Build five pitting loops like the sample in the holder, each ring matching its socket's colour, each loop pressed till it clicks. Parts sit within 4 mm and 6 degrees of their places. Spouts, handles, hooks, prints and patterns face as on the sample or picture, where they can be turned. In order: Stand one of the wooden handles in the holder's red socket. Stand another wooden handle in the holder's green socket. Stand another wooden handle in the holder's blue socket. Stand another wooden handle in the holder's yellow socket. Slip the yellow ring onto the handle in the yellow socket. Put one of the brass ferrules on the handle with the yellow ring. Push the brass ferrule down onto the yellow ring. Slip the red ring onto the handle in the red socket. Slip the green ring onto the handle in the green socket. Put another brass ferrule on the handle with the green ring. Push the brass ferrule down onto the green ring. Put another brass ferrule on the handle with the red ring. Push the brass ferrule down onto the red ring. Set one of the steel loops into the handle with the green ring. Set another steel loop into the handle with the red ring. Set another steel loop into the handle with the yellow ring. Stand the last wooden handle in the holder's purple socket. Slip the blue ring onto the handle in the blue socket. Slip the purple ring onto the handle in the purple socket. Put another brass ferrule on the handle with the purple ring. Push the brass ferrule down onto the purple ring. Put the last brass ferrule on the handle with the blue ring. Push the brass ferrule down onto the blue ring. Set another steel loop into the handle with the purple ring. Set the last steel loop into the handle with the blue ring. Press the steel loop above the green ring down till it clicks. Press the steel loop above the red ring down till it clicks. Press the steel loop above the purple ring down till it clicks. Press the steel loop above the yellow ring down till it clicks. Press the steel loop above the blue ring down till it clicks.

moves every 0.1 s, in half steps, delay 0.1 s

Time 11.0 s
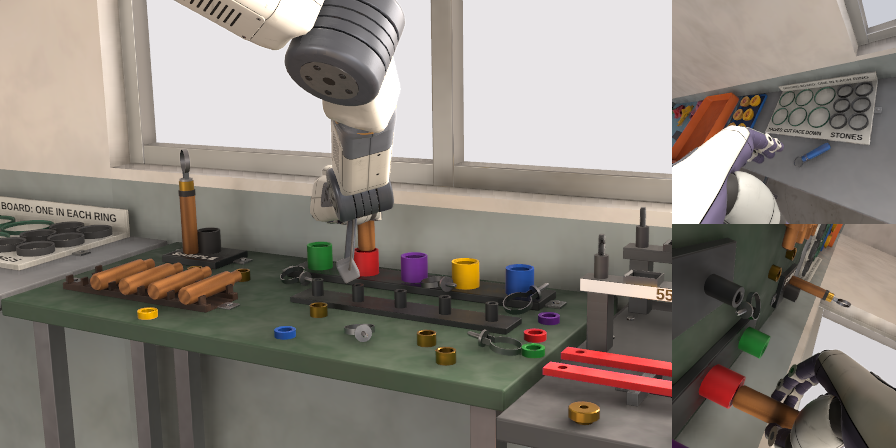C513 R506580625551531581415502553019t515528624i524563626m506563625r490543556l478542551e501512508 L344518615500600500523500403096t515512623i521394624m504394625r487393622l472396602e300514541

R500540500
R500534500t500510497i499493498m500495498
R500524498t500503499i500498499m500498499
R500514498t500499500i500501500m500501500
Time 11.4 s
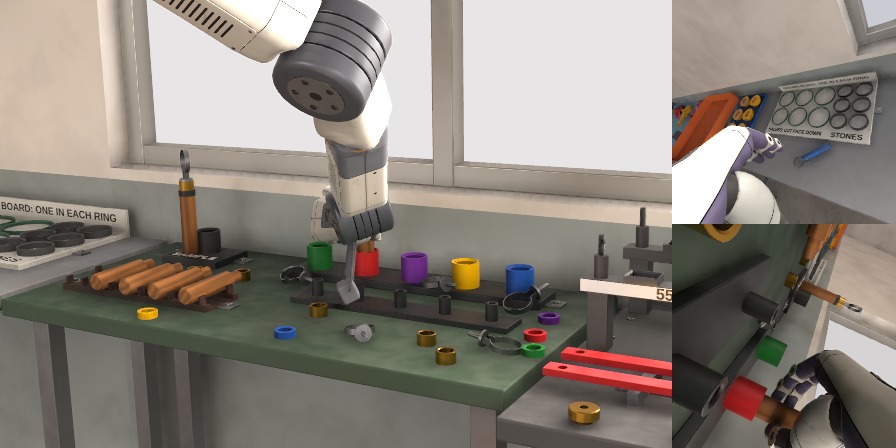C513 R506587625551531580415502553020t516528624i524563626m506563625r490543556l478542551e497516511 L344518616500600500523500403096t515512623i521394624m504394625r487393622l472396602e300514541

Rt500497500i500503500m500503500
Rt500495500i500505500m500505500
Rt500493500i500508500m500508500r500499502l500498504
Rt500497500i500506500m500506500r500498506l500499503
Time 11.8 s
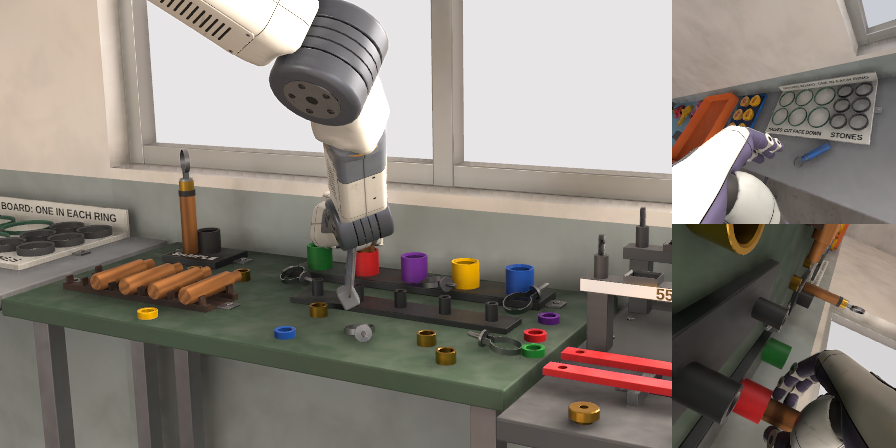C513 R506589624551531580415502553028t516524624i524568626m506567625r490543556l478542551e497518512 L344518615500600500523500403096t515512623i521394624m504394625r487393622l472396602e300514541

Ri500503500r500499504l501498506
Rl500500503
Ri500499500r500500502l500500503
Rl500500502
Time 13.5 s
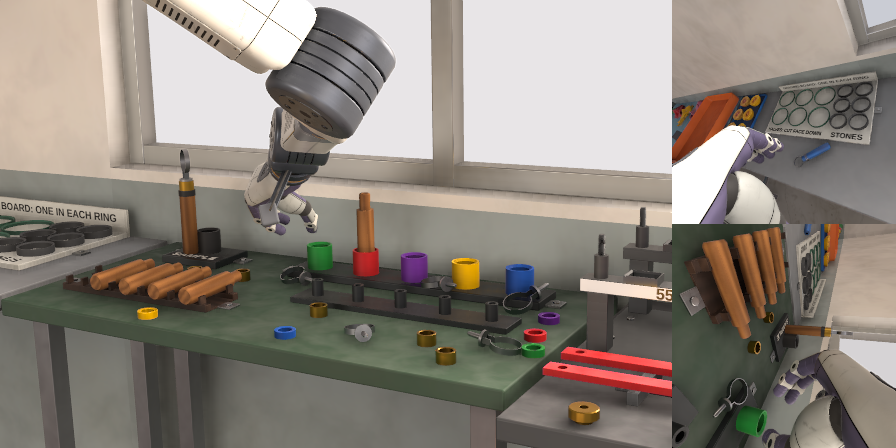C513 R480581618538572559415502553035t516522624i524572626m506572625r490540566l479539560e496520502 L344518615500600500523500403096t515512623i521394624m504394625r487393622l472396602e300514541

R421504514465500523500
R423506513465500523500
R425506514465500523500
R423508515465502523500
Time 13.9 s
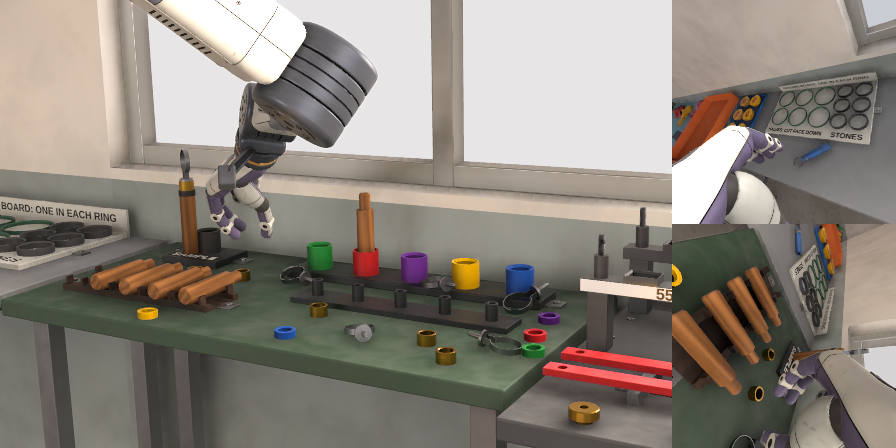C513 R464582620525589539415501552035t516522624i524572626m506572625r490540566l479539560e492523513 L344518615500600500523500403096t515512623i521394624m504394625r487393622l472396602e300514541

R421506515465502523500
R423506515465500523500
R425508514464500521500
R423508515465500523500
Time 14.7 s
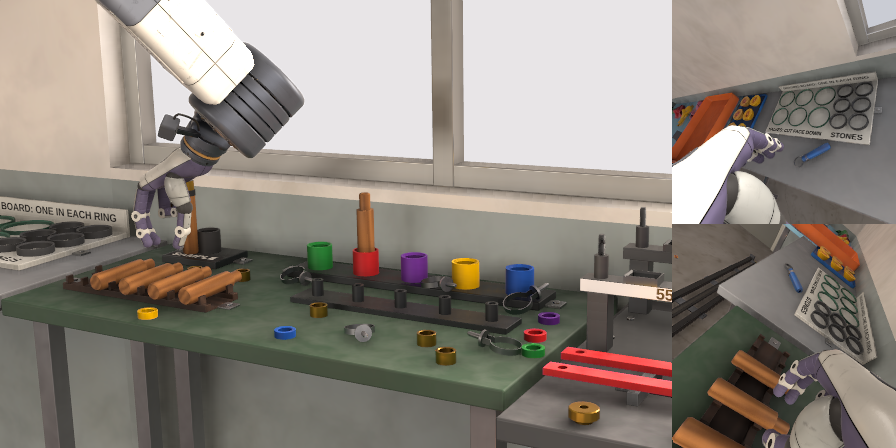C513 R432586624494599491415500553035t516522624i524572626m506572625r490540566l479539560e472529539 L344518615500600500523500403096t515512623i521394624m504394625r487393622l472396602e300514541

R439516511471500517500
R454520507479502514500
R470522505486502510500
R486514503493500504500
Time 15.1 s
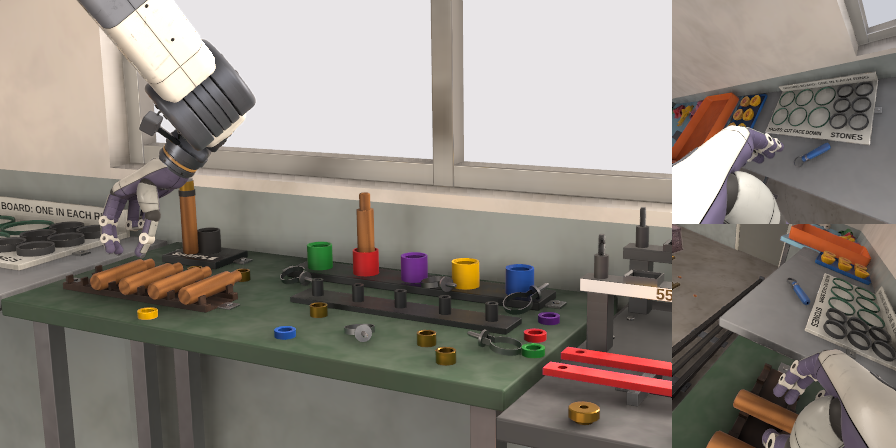C513 R419589625482594471415500553035t516522624i524572626m506572625r490540566l479539560e459528550 L344518616500600500523500403096t515512623i521394624m504394625r487393622l472396602e300514541

R494506501
R500502500500500500500
hold
hold
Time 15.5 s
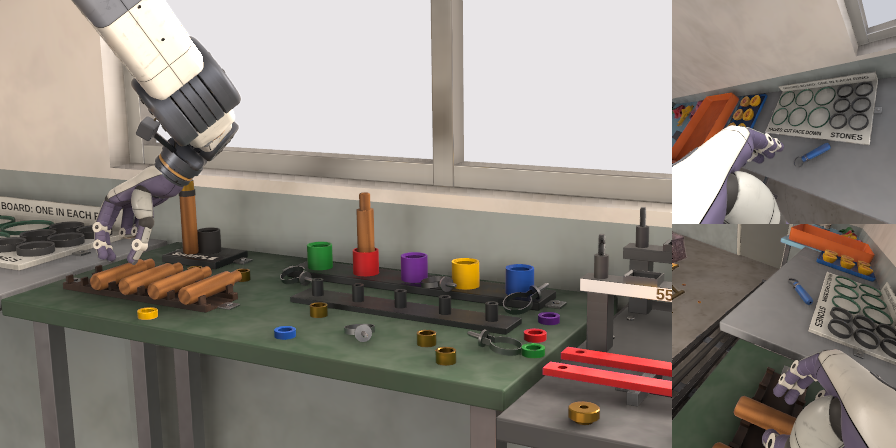C513 R417591626480593468415500553035t516522624i524572626m506572625r490540566l479539560e455527553 L344518615500600500523500403096t515512623i521394624m504394625r487393622l472396602e300514541

R500518502
R499534502t499504501i500494500m500495500
R498534500
R500522502t500504500i500494500m500495500
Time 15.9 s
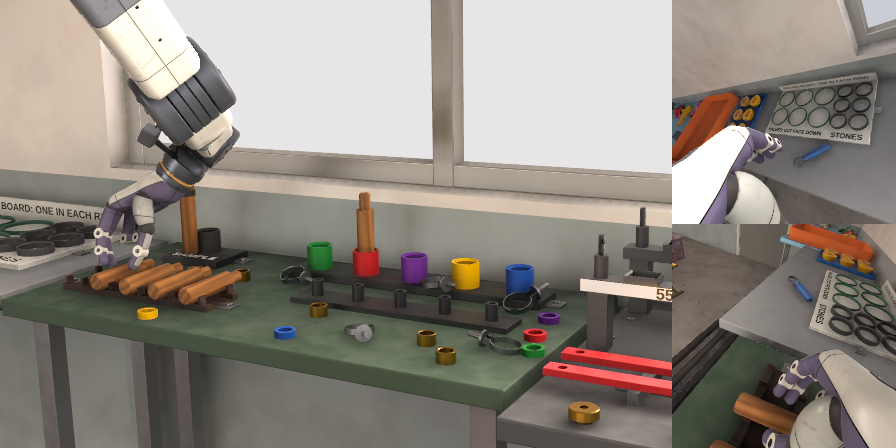C513 R417594626480593468415500553033t515523624i524570626m506571625r490540566l479539560e453527554 L344518615500600500523500403096t515512623i521394624m504394625r487393622l472396602e300514541

R500512500t500506500i500494500m500495500
R500506500i500494500m500495500
Rt500505500i500499500m500495500
R502502500t500503499i499496499m500499499
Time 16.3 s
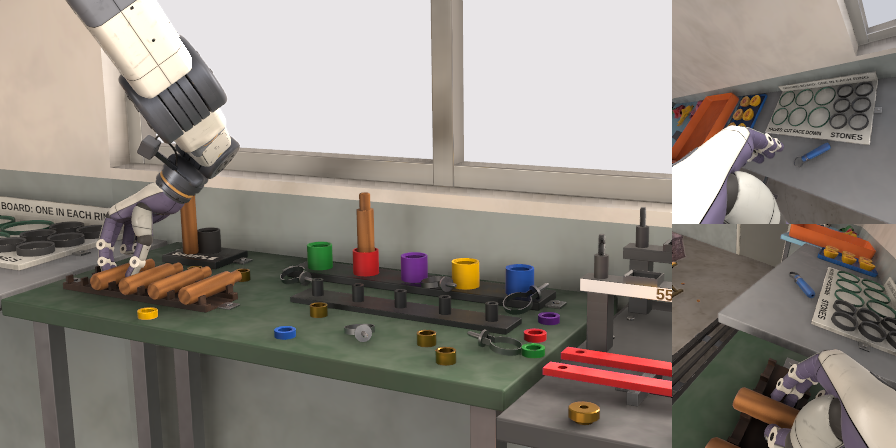C513 R417598626480593468415500553022t515528625i524564626m506565626r490540566l479539560e451526555 L344518615500600500523500403096t515512623i521394624m504394625r487393622l472396602e300514541

Rt501509497i499493498m500497498r500500498l500501498
Rt501514496i498491497m500494497r500500497l501500497
Rt501514496i498490497m500493497l501501497
R502490500501500498500r500500497l501501497
R502472500505500495500r500500497
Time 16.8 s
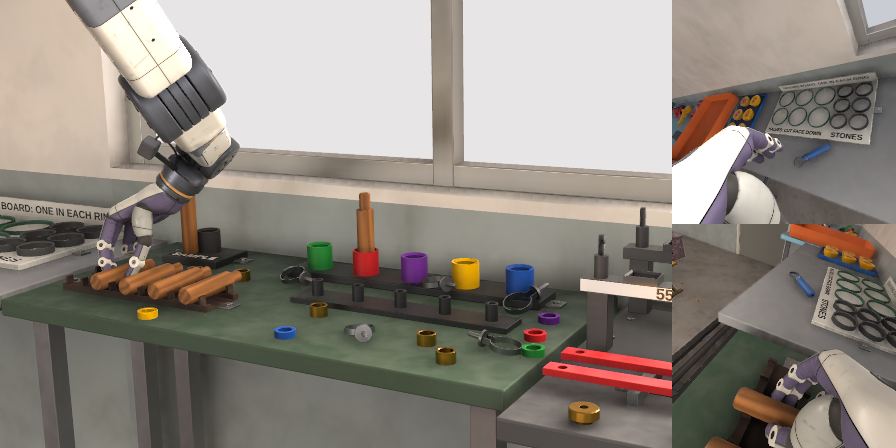C513 R417598626480593468415500553020t515529624i524564626m506564625r490540563l479540557e451526555 L344518615500600500523500403096t515512623i521394624m504394625r487393622l472396602e300514541

R508456500512502491500r500500497l500500498
R515448500519504485500r500500497l500500498
R529446499526504481500
R539450501529504476500r500501497l500501498
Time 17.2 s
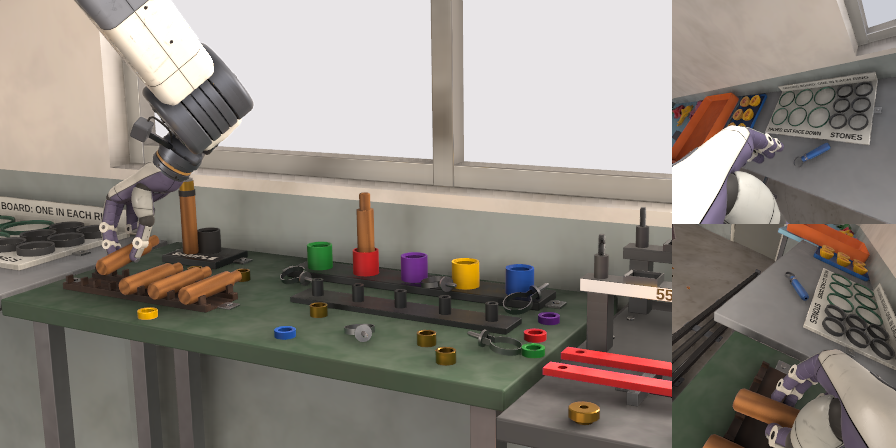C513 R419589627488597478416502555020t515529624i524563626m506564625r490540559l479540554e459529549 L344518615500600500523500403096t515512623i521394624m504394625r487393622l472396602e300514541

R550460502531504476500
R557468504531506476500
R563476505531506476500t502514496r499501499l500501498
R563480505531506474500
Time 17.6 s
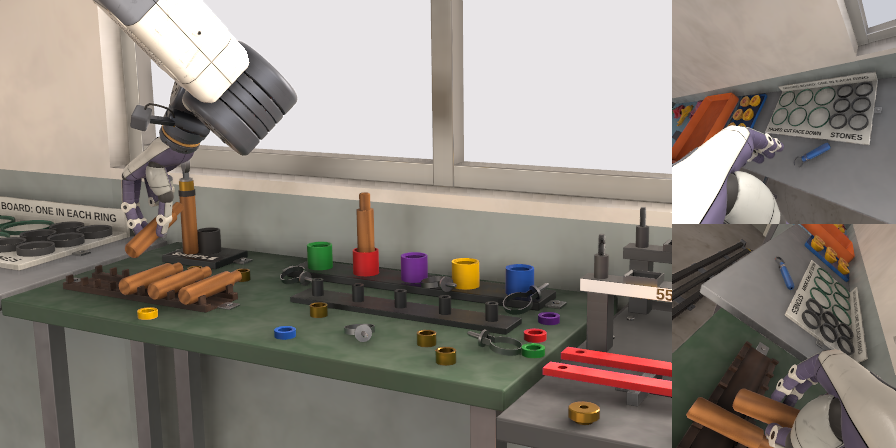C513 R430582628504600499419504558020t515529624i524563626m506564625r490541557l479541552e472528540 L344518616500600500523500403096t515512623i521394624m504394625r487393622l472396602e300514541

R563486505531504474500
R565490504531504476500r500502499
R567492504531504476500
R565492504531506474500
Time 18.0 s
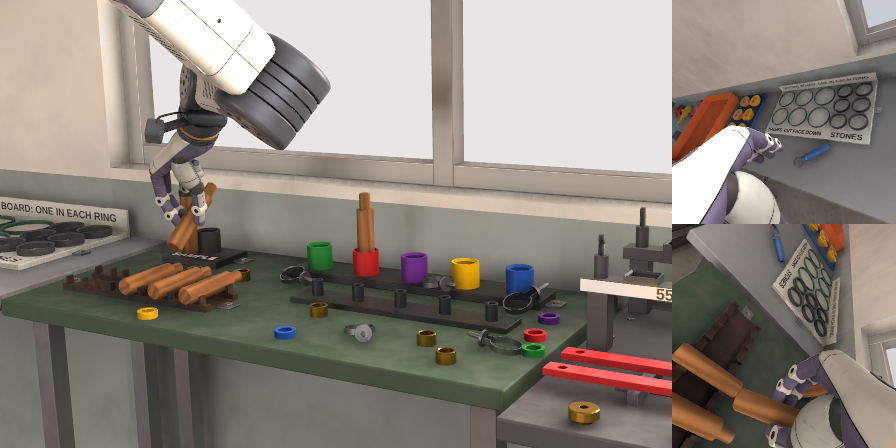C513 R444579629522596520422505562020t515529624i524563626m506564625r490543556l478542551e481526532 L344518615500600500523500403096t515512623i521394624m504394625r487393622l472396602e300514541

R565494506531506474500
R565494506531506474500
R565496506531504474500
R565496506533504473500
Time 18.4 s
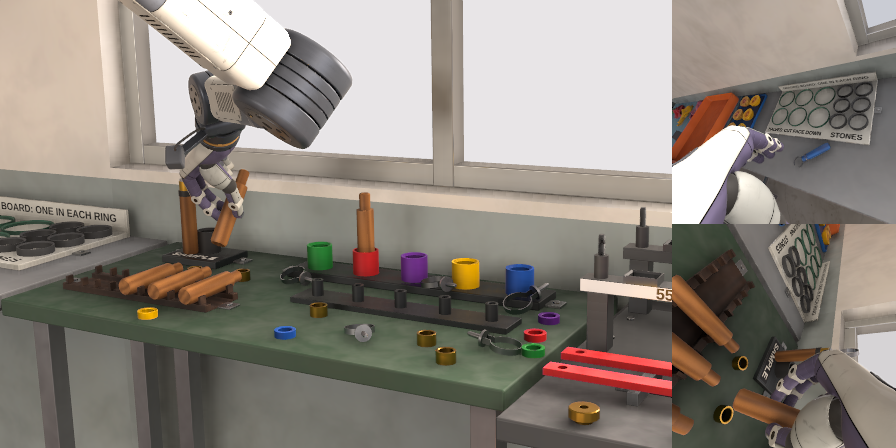C513 R458577631539584538425505566020t515529624i524563626m506564625r490543556l478542551e487525524 L344518615500600500523500403096t515512623i521394624m504394625r487393622l472396602e300514541

R567496506533506473500
R565498506531506476500
R565498506531506476500
R565500506531506474500
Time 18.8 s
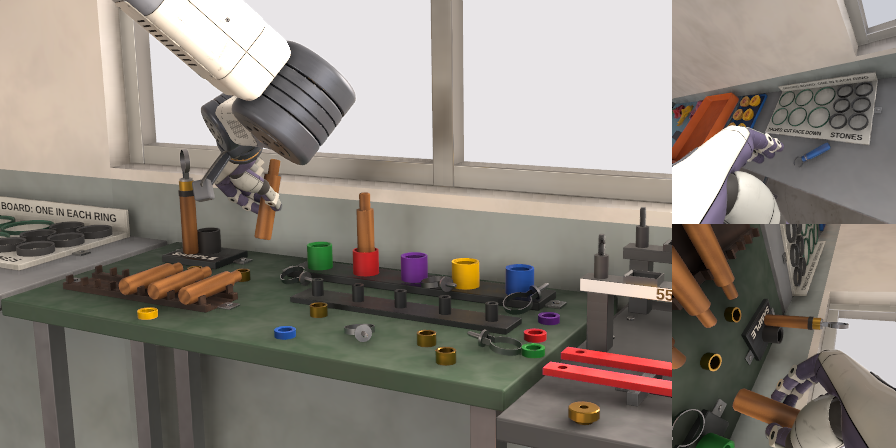C513 R472576633554566553428503570020t515529624i524563626m506564625r490543556l478542551e487527516 L344518615500600500523500403096t515512623i521394624m504394625r487393622l472396602e300514541

R564502507529504474500
R557506506527504477500
R547510505522504480500
R533516502517504485500
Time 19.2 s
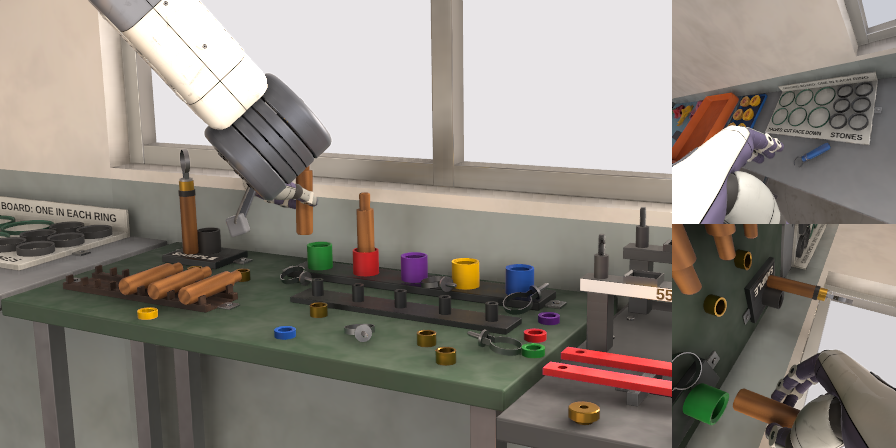C513 R485575635565545562431501572020t515529624i524563626m506564625r490543556l478542551e481535509 L344518615500600500523500403096t515512623i521394624m504394625r487393622l472396602e300514541

R521514503510502491500
hold
hold
R500500500
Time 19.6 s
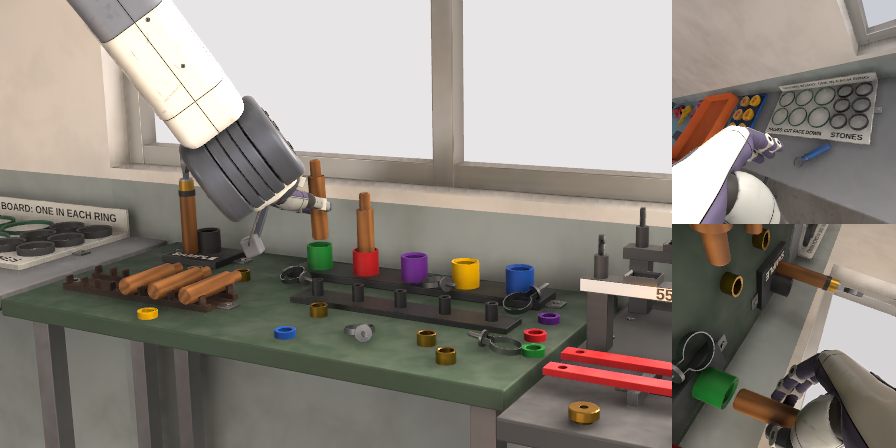C513 R488577635568538563432500573020t515529624i524563626m506564625r490543556l478542551e474540508 L344518616500600500523500403096t515512623i521394624m504394625r487393622l472396602e300514541

hold
R500502500
R498510500
R496522499
R496534499
R498540499
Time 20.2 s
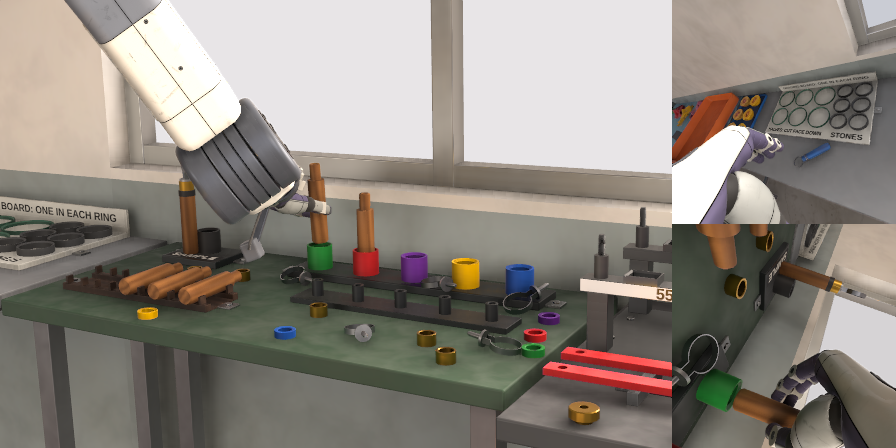C513 R488579635568538563432500573020t515529624i524563626m506564625r490543556l478542551e473541508 L344518615500600500523500403096t515512623i521394624m504394625r487393622l472396602e300514541

R500538500
R500534500t502511497i499493498m500496499
R500522500t501504499i500498499m500499499
R500512500t500499500i500501500m500501500
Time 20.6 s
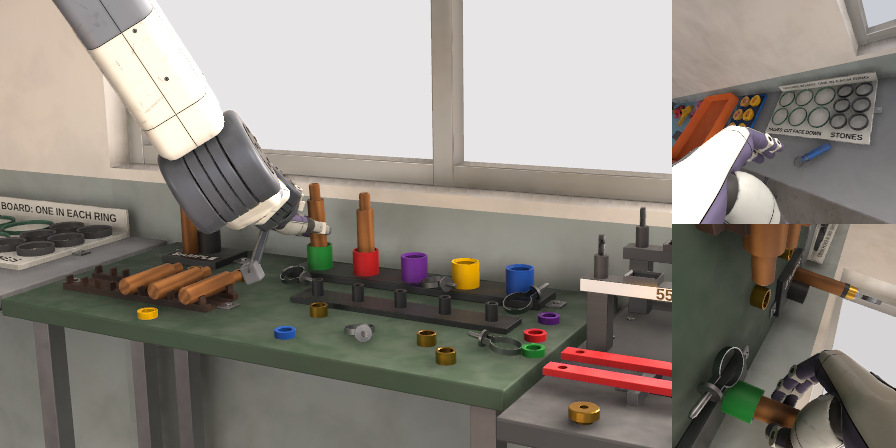C513 R488587635568538563432500573020t515529624i524563626m506564625r490543556l478542551e468543509 L344518616500600500523500403096t515512623i521394624m504394625r487393622l472396602e300514541

Rt500497500i500503500m500503500
Rt500495500i500505500m500505500
Rt500493500i500509500m500507500r500498504l500498504
Rt500496500i500506500m500505501r500499503l500499503
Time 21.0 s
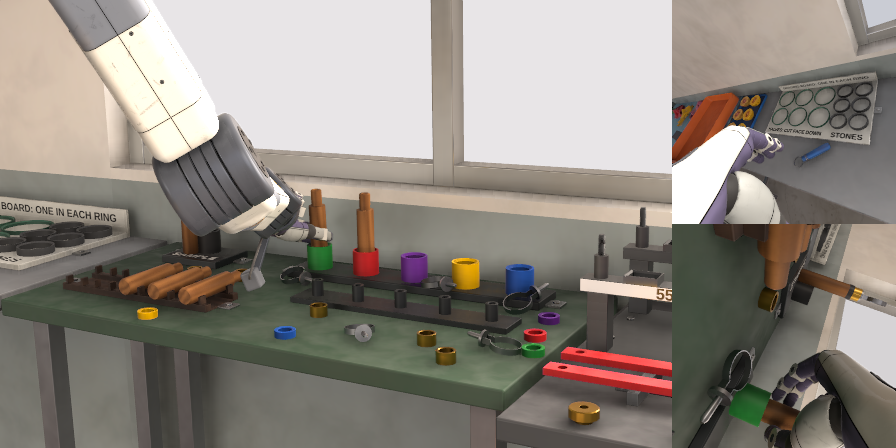C513 R488588635568538563432500573026t515525624i524566626m506567625r490543556l478542551e467544510 L344518615500600500523500403096t515512623i521394624m504394625r487393622l472396602e300514541

Rr500498507l501498506
Rr500499504l500500503
Ri500499500r500500504l500500503
Rr500500502l500500502
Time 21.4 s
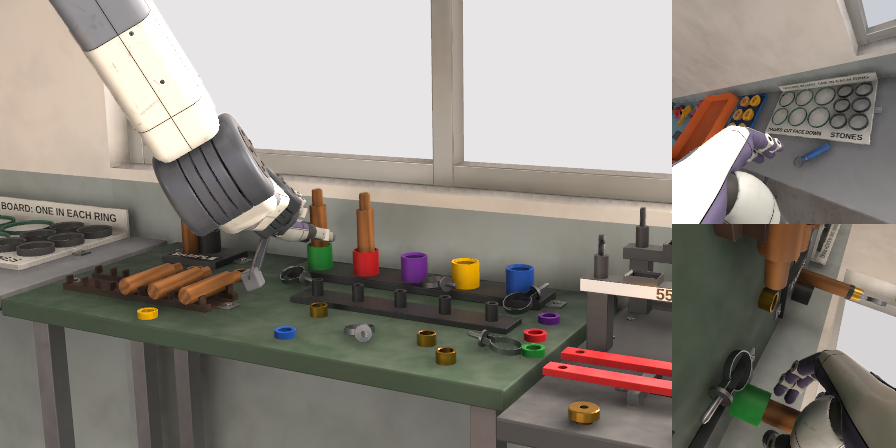C513 R488588635568538563432500573036t515521624i524572626m506572626r490541562l478540556e467544510 L344518615500600500523500403096t515512623i521394624m504394625r487393622l472396602e300514541

Rr500500502
Rr500500502
Rr500500502l501500501
Rr500499501
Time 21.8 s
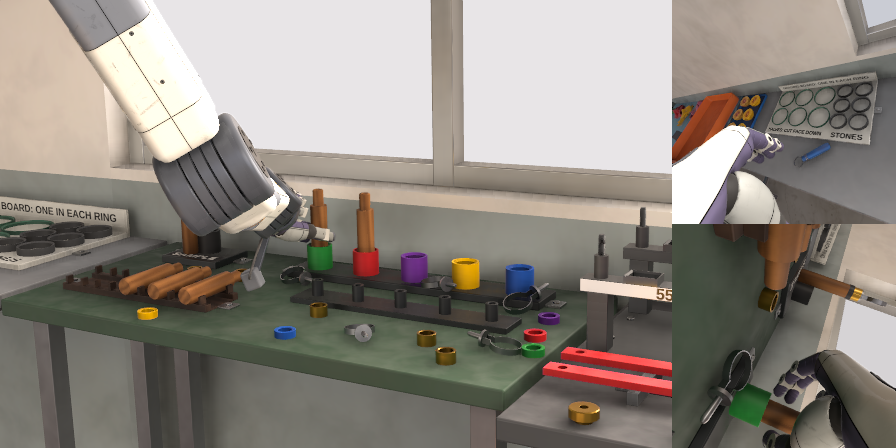C513 R488588635568538563432500573035t515521624i524572626m506572626r490541565l478540558e467544510 L344518615500600500523500403096t515512623i521394624m504394625r487393622l472396602e300514541

hold
Rl500499501
R490492494498500500500
R480480484497500503500
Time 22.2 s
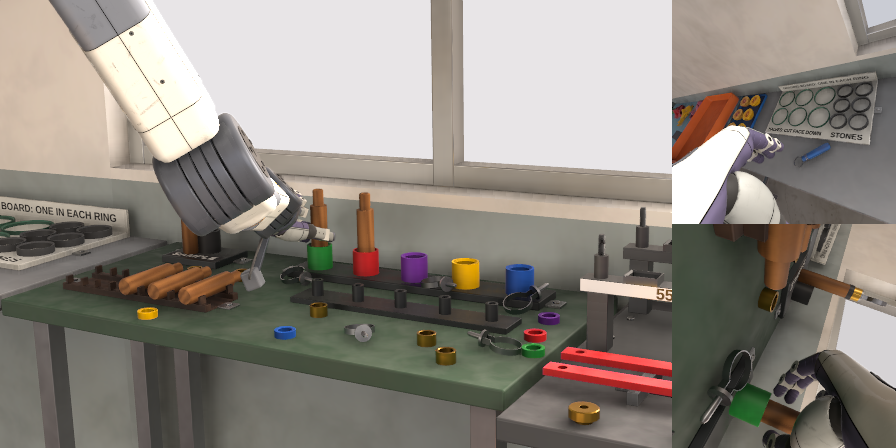C513 R488588635568538563432500573035t515521624i524572626m506572626r490540566l479539559e467544510 L344518615500600500523500403096t515512623i521394624m504394625r487393622l472396602e300514541

R468476481488498511500
R463480483480496517500
R457488486472494521500
R453494487469494524500
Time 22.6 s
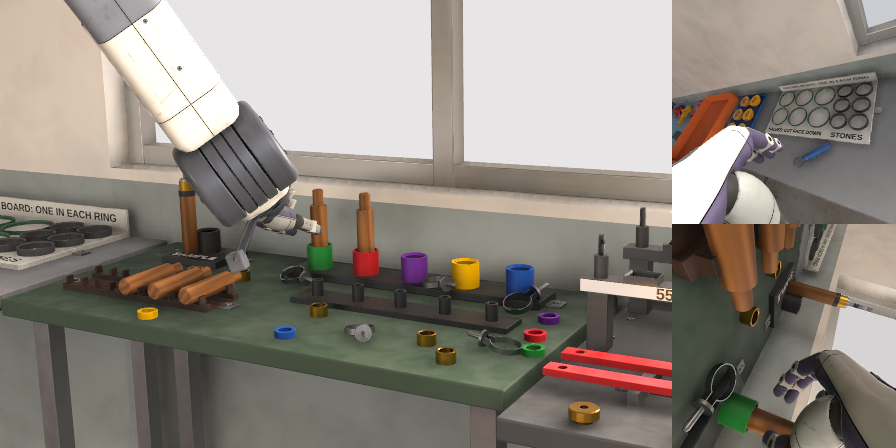C513 R482585632564547561431501572035t515521624i524572626m506572626r490540566l479539560e475540507 L344518615500600500523500403096t515512623i521394624m504394625r487393622l472396602e300514541

R452494487467494527500e560440533
R452494487467496527500e548444537
R452496487467496527500e539448542
R452496489467494527500
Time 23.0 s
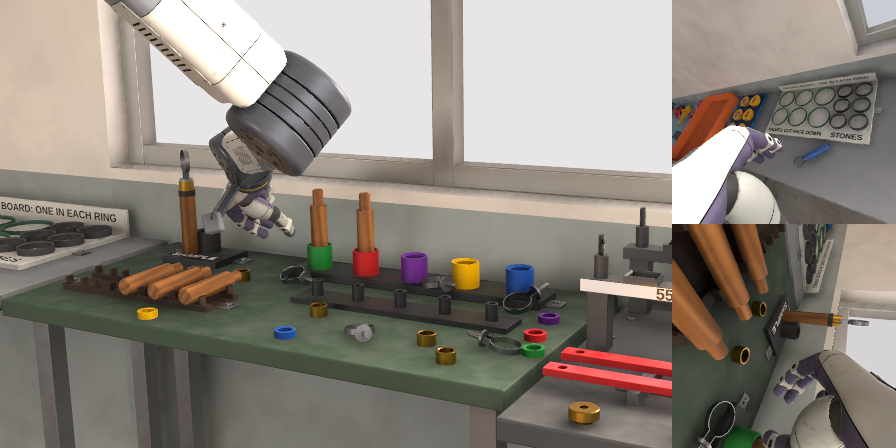C513 R472585629552569551428504569035t515521624i524572626m506572626r490540566l479539560e487528513 L344518616500600500523500403096t515512623i521394624m504394625r487393622l472396602e300513541

R452498491467494527500
R452500491469494526500
R452500491468496529500
R451500492468496529500
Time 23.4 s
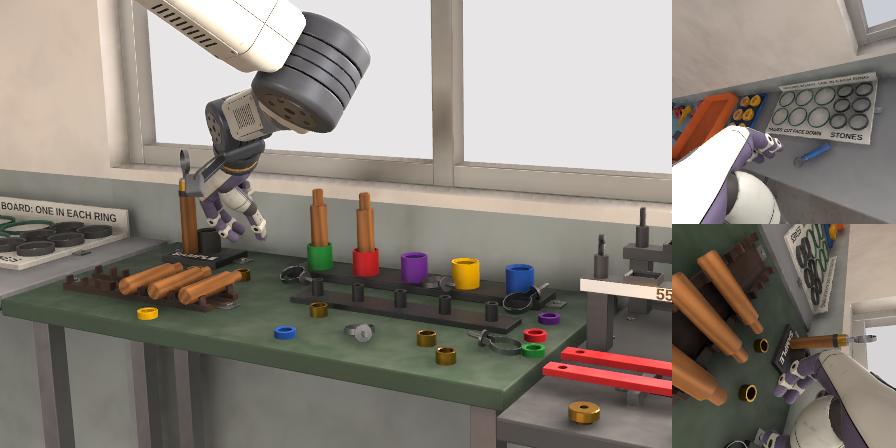C513 R462585626537586535424506565035t515521624i524572626m506572626r490540566l479539560e492520522 L344518616500600500523500403096t515512623i521394624m504394625r487393622l472396602e300514541

R451500492467496527500
R451502492469494526500
R453504493469494526500
R451506492467494527500
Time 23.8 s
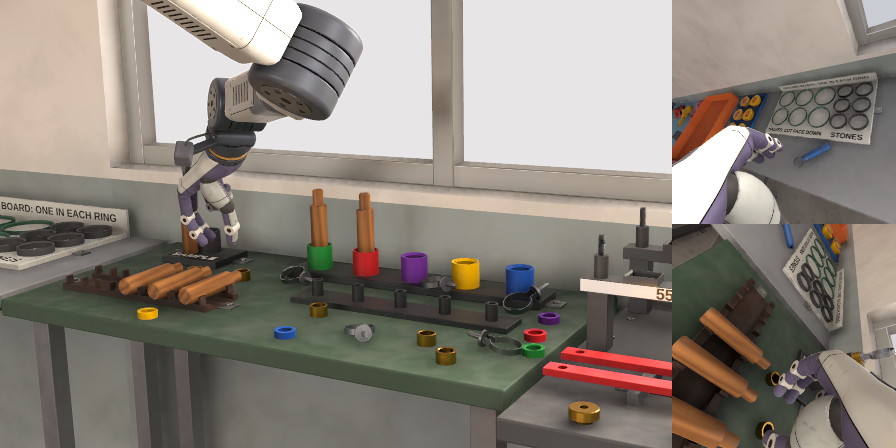C513 R452585624519597516421506561035t515521624i524572626m506572626r490540566l479539560e490518529 L344518615500600500523500403096t515512623i521394624m504394625r487393622l472396602e300514541

R451504492467494527500
R451504492469496526500
R453506493469496526500
R453510493469494526500
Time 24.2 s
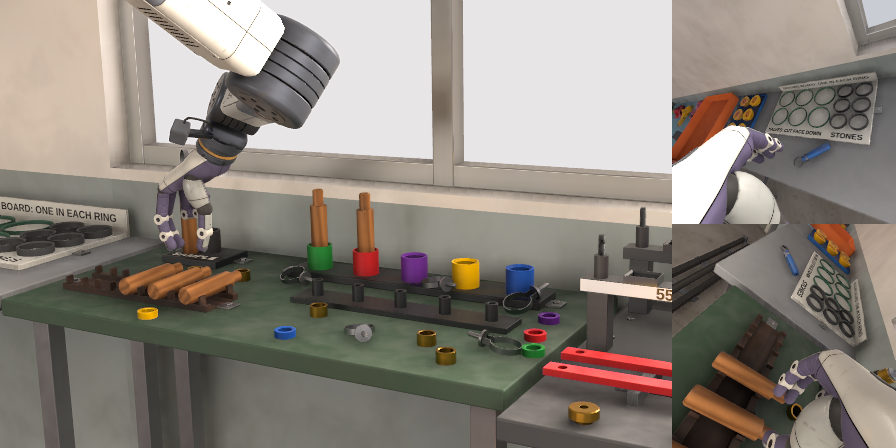C513 R441587621501600495418504557035t515521624i524572626m506572626r490540566l479539560e483521536 L344518615500600500523500403096t515512623i521394624m504394625r487393622l472396602e300514541

R457512494471494524500
R461514493474496521500
R472516495479498516500
R479518497484498512500
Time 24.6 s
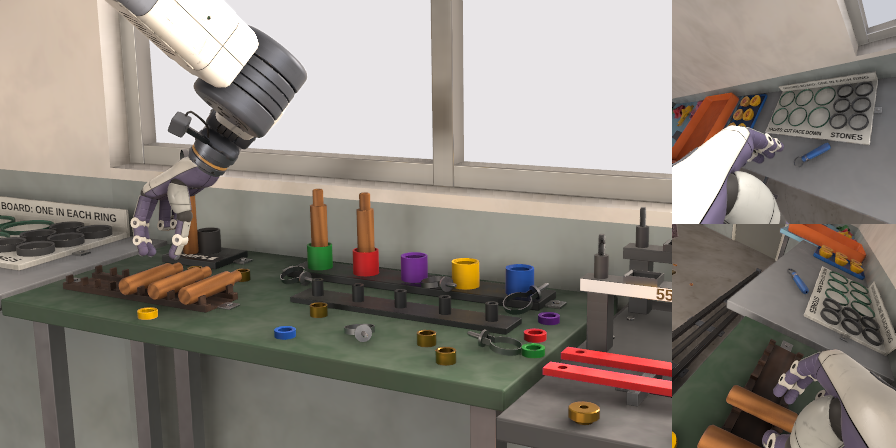C513 R432589619485596475416501554035t515521624i524572626m506572626r490540566l479539560e473524543 L344518616500600500523500403096t515512623i521394624m504394625r487393622l472396602e300514541

R489514499
hold
hold
hold
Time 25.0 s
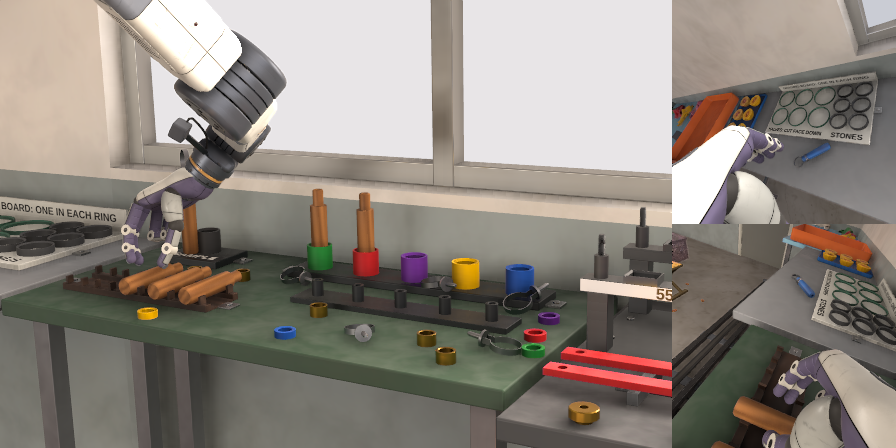C513 R429591619480593468415500553035t515521624i524572626m506572626r490540566l479539560e469525546 L344518616500600500523500403096t515512623i521394624m504394625r487393622l472396602e300514541

R500518500
R498536500t500505500i500493500m500494500
R496536501
R498522500t500505500i500493499m500494499
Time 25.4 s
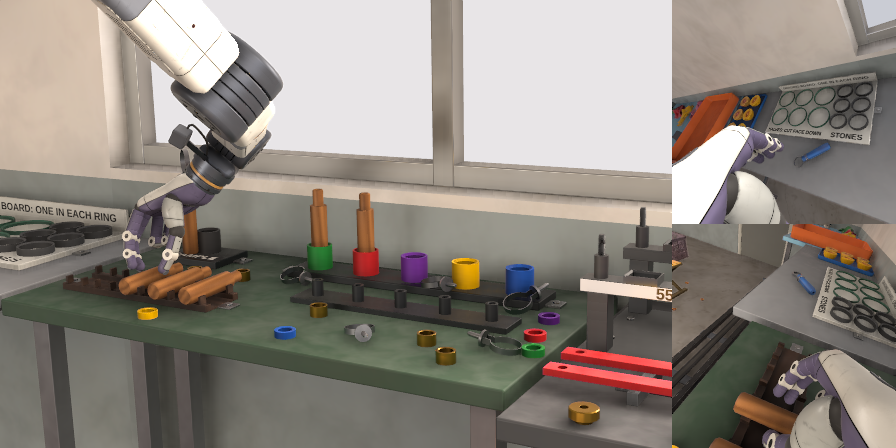C513 R429594618480593468415500553033t515522624i524570626m506571626r490540566l479539560e467526547 L344518615500600500523500403096t515512623i521394624m504394625r487393622l472396602e300514541

R500510500t500504500i500493499m500494499
R502506500t500504500i500496500m500494500
Rt500504500i499500500m499500500
Rt500505499i499497499m500498499
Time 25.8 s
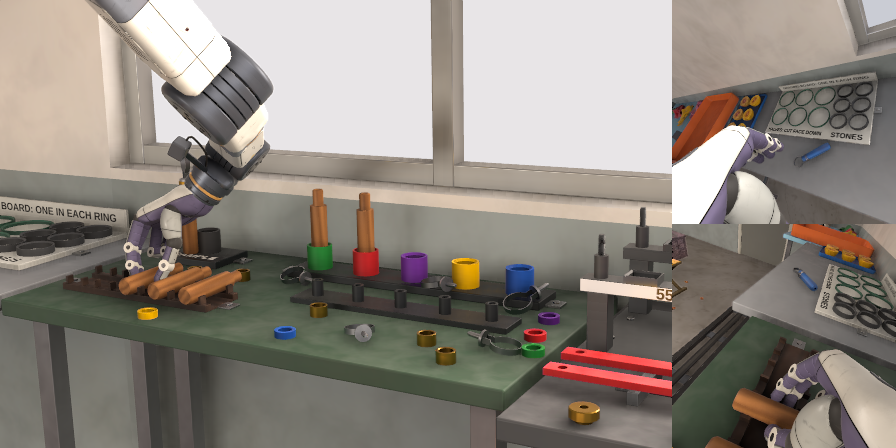C513 R428597619480593468415500553021t515527625i525563626m507564626r490540566l479539560e465526548 L344518615500600500523500403096t515512623i521394624m504394625r487393622l472396602e300514541

Rt501509497i499494498m500496497r500500498l501501498
Rt501513496i499491497m500492497r500500497
Rr500500497l501500497
R502488500500500498500r500500497l500500497
R502468500503502495500r500500497
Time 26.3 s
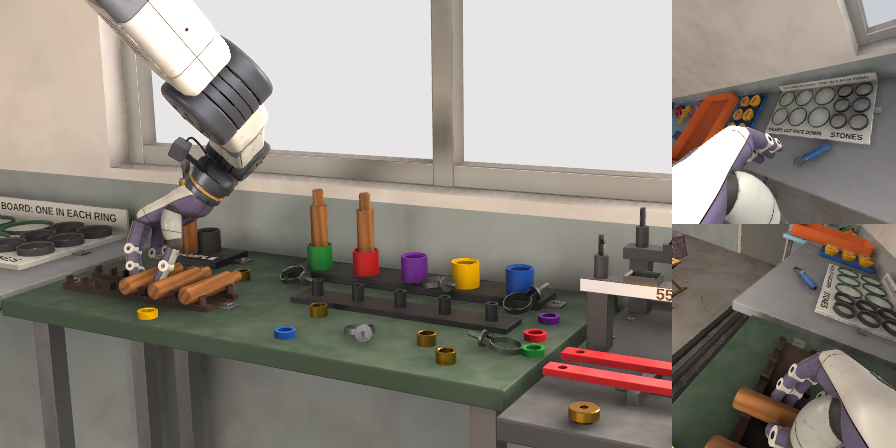C513 R428598619480593468415500553019t515529624i524564625m506564625r490540563l479539557e465526548 L344518615500600500523500403096t515512623i521394624m504394625r487393622l472396602e300514541

R516446496507506488500r500500497l500500498
R536432489512510481500r500500497l501501498
R562434485517514475500
R582448480520514472500r500501497l500501498
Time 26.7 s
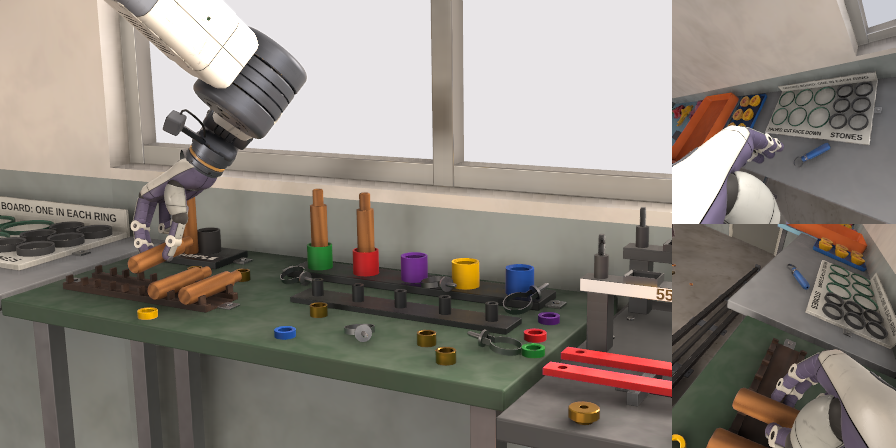C513 R434587618489596475418506557019t515529624i524563625m506564625r490540559l479540554e475524542 L344518616500600500523500403096t515512623i521394624m504394625r487393622l472396602e300514541

R595464476521514470500
R601476477521516468500
R603486476521516468500r499501499l500501499
R606490478521516468500
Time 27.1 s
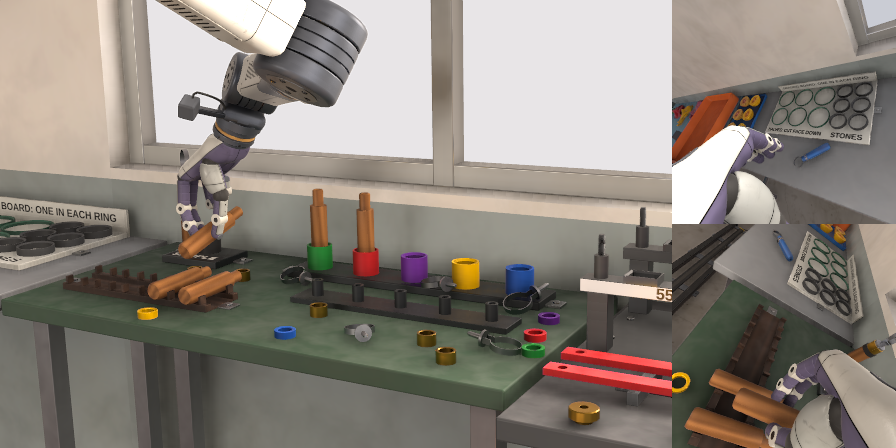C513 R453580614508599489427513567019t515529624i524563625m506564625r490541557l479541552e492515530 L344518615500600500523500403096t515512623i521394624m504394625r487393622l472396602e300514541

R605494476519516468500
R606494478519516468500r500502499l500500499
R606494478521516468500
R604494478521516468500
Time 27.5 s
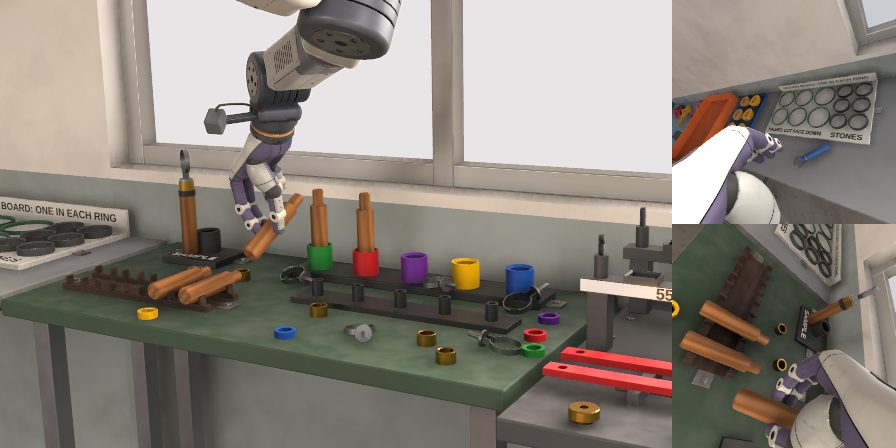C513 R476579609529596501439518577019t515529624i524563625m506564625r490542556l478542551e503503520 L344518615500600500523500403096t515512623i521394624m504394625r487393622l472396602e300514541

R603494476521516468500
R601494477521514468500
R604494478521514468500
R604496478519516468500
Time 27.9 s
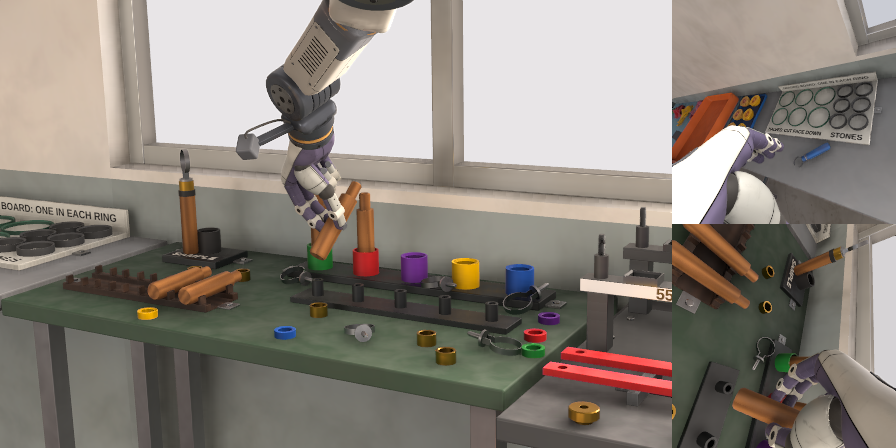C513 R497577605549586510451518585019t515529624i524563625m506564625r490543556l478541551e509490514 L344518615500600500523500403096t515512623i521394624m504394625r487393622l472396602e300514541

R606496478521516468500
R606496478521516468500
R610496477521516468500
R608496477520518466500
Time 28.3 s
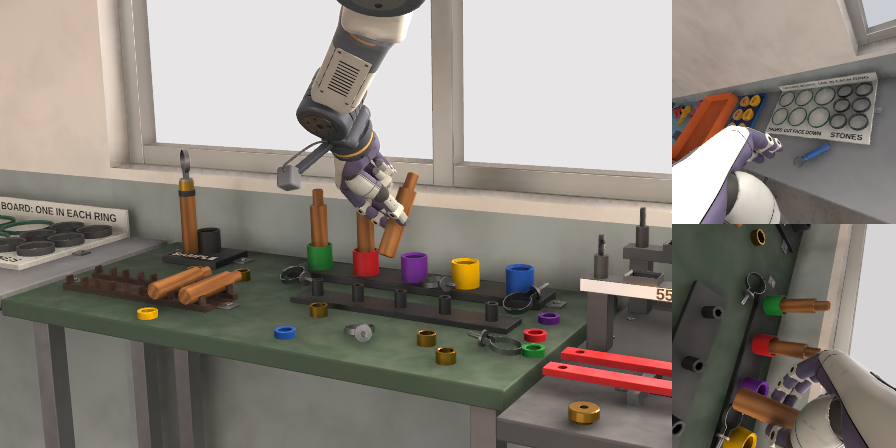C513 R519576601568572515464514592019t515529624i524563625m506564625r490543556l478541551e510492505 L344518616500600500523500403096t515512623i521394624m504394625r487393622l472396602e300514541

R606498478520516466500
R604500480520516466500
R600502481521514468500
R591504484519514470500
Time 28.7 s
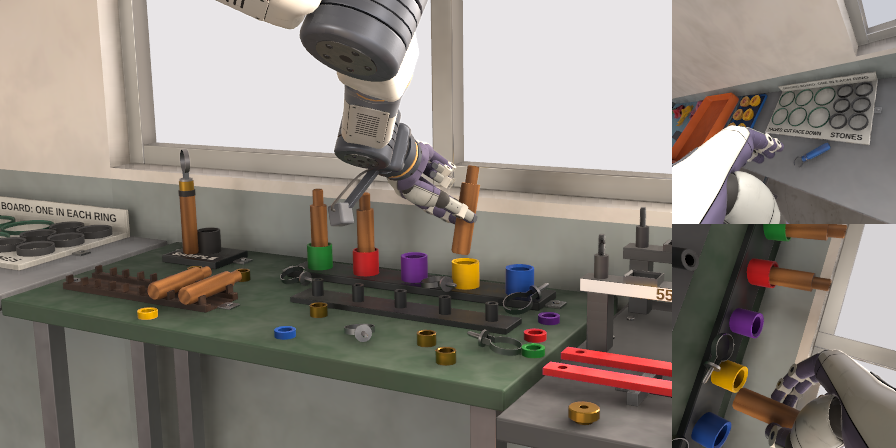C513 R541575597583553515478507597019t515529624i524563625m506564625r490543556l478541551e505506494 L344518615500600500523500403096t515512623i521394624m504394625r487393622l472396602e300514541

R573510486515512478500e457568492
R553518491510508483500e462556503
R532518494505504488500e471540507
Re483522504
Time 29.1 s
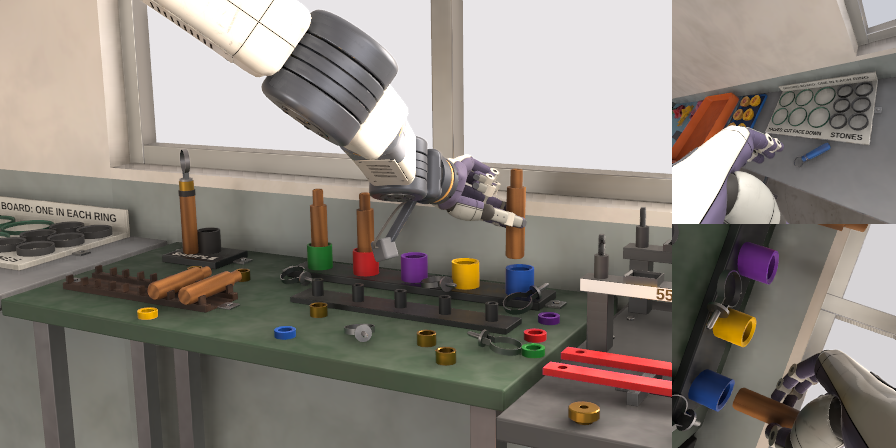C513 R555577594591539513485501599019t515529624i524563625m506564625r490543556l478541551e497520492 L344518615500600500523500403096t515512623i521394624m504394625r487393622l472396602e300514541

R502502501501500498500
hold
R500500500
R500500500
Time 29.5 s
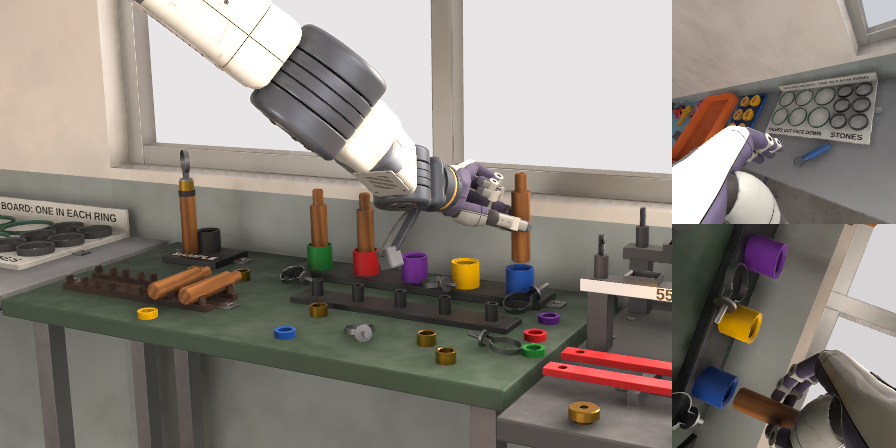C513 R556577594592537513486500599019t515529624i524563625m506564625r490543556l478541551e494523492 L344518615500600500523500403096t515512623i521394624m504394625r487393622l472396602e300514541

R500510500
R499522502
R499534502
R498540500
R500540500
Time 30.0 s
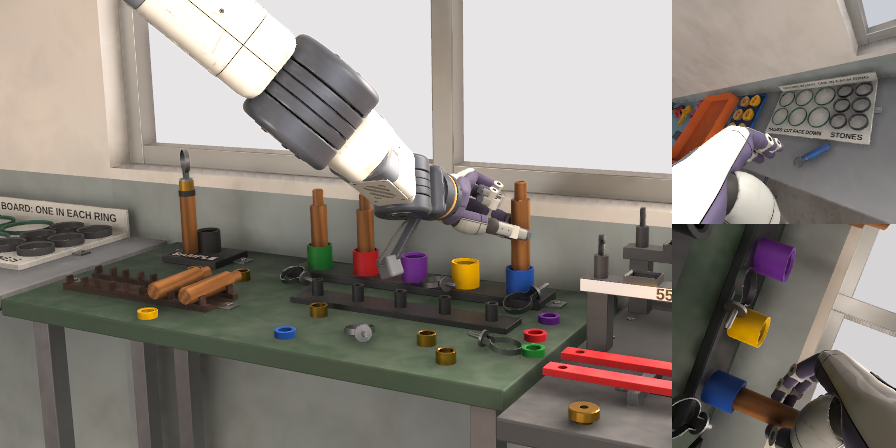C513 R556581594592538513486500599019t515529624i524563625m506564625r490543556l478541551e492526494 L344518615500600500523500403096t515512623i521394624m504394625r487393622l472396602e300514541

R500534500t500509498i499495499m500495498
R500522500t500503499i500498499m500498499
R500512500t500499500i500501500m500501500
Rt500497500i500503500m500503500e502498501
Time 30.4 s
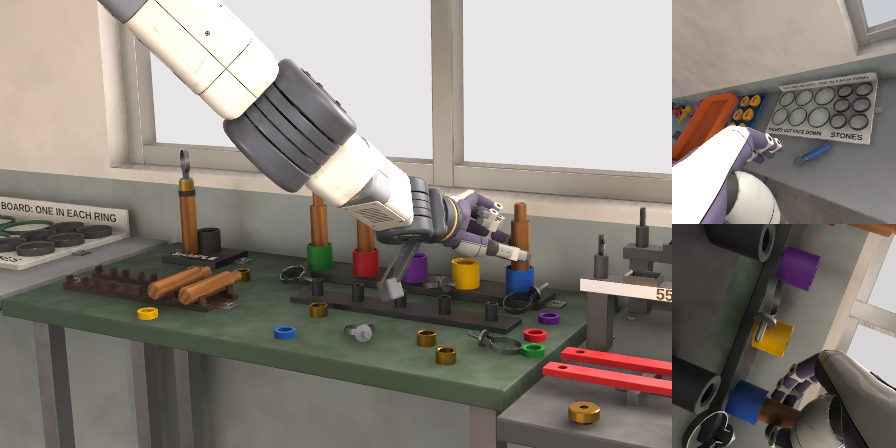C513 R556588594592537513486500599020t515528624i524563625m507564625r490543556l478541551e487531497 L344518616500600500523500403096t515512623i521394624m504394625r487393622l472396602e300514541

Rt500496500i500505500m500505500
R500500500t500494500i500507500m500507500r500498504l500499504
Rt500496500r500499504l500499503
Rt500498500r500498507l501498506
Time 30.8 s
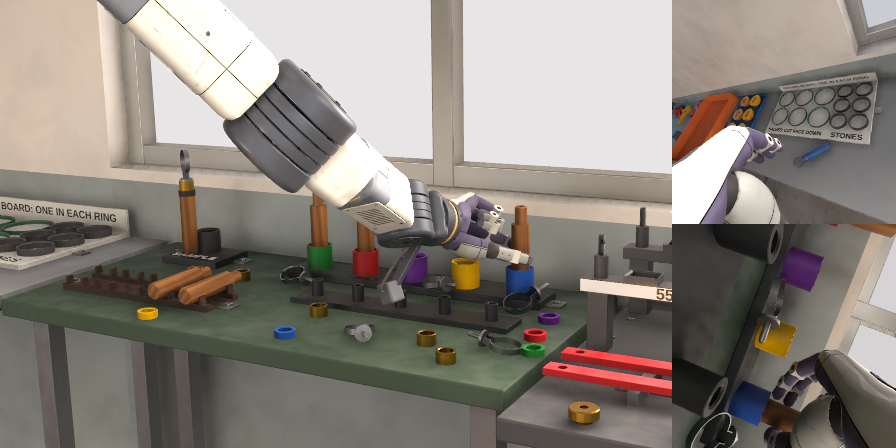C513 R556588594592537513486500599030t515523624i524569625m507569625r490542557l478541552e487531497 L344518615500600500523500403096t515512623i521394624m504394625r487393622l472396602e300514541

R491492498l501500503
R476478496499498502500r500500503l500500503
R458466496494496510500r500500502l500500502
R442462498488492519500r500500502
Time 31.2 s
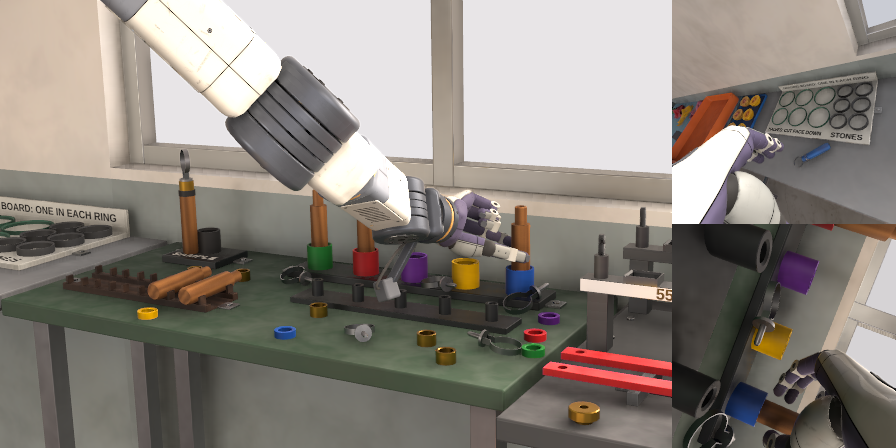C513 R554587594591538513485500599035t515521624i524572625m507572625r490541563l478540557e488529495 L344518616500600500523500403096t515512623i521394624m504394625r487393622l472396602e300514541

R427466504482486527500i499500500
R415476507479484530500r500500501l501500501
R408484511477484532500
R406490513478484534500e550400543
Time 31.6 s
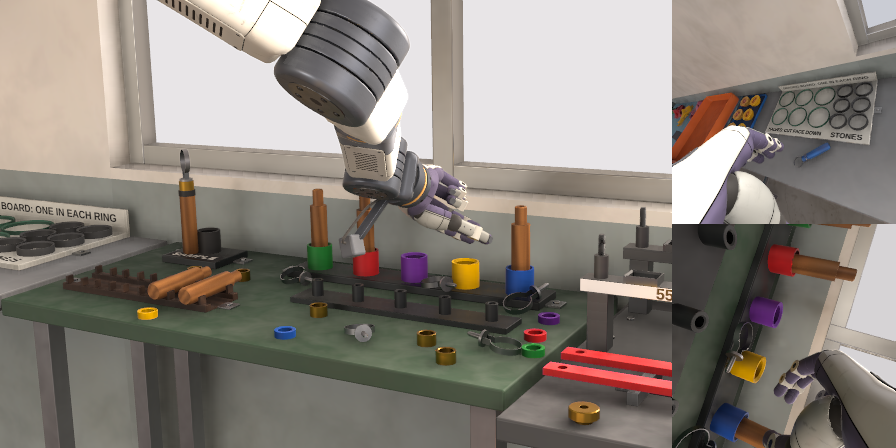C513 R540580594583553516477508597035t515521624i524572625m507572625r490541565l478540559e501513491 L344518615500600500523500403096t515512623i521394624m504394625r487393622l472396602e300514541

R409496514480484534500e540406554
R409500516480484534500
R409502516477484532500
R408502521477484532500
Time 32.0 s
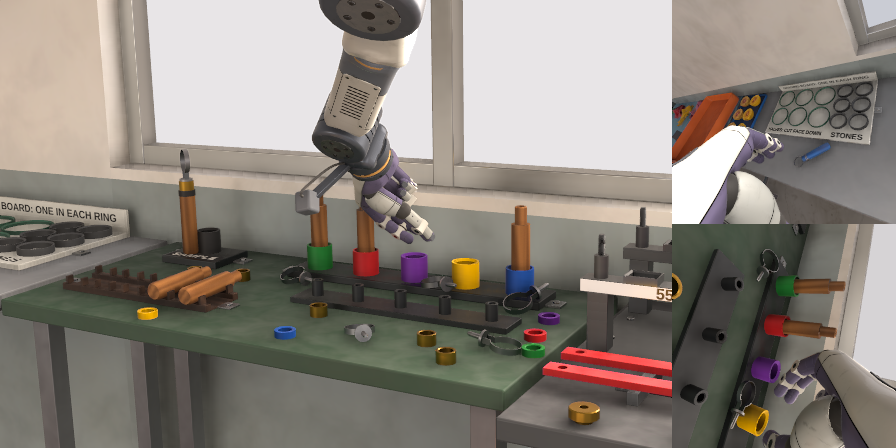C513 R521580597567573515463515592035t515521624i523572625m507572625r490541566l479540559e509495501 L344518615500600500523500403096t515512623i521394624m504394625r487393622l472396602e300514541

R412504520479486532500
R416504517480486534500
R416504517480486534500
R414504517480486534500
